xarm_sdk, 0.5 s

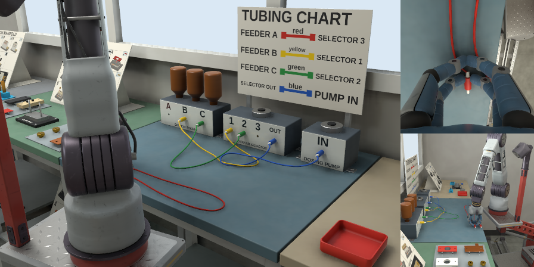R 570 220 16, -3 -19 -98, -99 14 0, 0, tips 18 -5 145, 18 4 145, -18 12 144, -18 -11 144. Base. Camera -270 -540 512, 82 46 -35, 48 -88 -3
arm.set_servo_cartesian([570.5, 220.2, 16.4, 180.0, -11.2, -98.2])
arm.set_gripper_position(0)
arm.move_thumb(18.4, -5.1, 144.9)
arm.move_index(18.4, 4.4, 145.0)
arm.move_middle(-18.4, 11.7, 144.1)
arm.move_ring(-18.4, -10.7, 144.1)
base.move(0.0, 0.0, 0.0)

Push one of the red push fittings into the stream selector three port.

arm.set_servo_cartesian([570.2, 219.7, 40.8, 179.9, -11.7, -98.2])
arm.move_thumb(18.4, 17.9, 130.6)
arm.move_index(18.4, -29.1, 120.6)
arm.move_middle(-18.4, -21.3, 124.3)
arm.move_ring(-18.4, 22.3, 124.0)
